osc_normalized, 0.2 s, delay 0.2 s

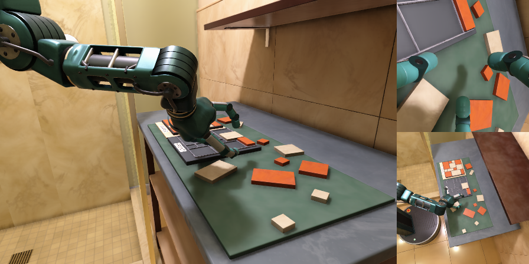R 511 -150 74, 79 11 -60, 42 -82 40, 62, tips 0 -40 153, 34 20 153, -34 20 153. Base. Camera 212 -599 271, 43 85 -31, 89 -46 -5

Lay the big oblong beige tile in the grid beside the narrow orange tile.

[-0.067, -0.035, -0.045, 0.002, -0.001, 0.069, 0.16, 0.000, 0.000, 0.000, 0.000, 0.000, 0.000, 0.000, 0.000, 0.000, 0.000, 0.000, 0.000]
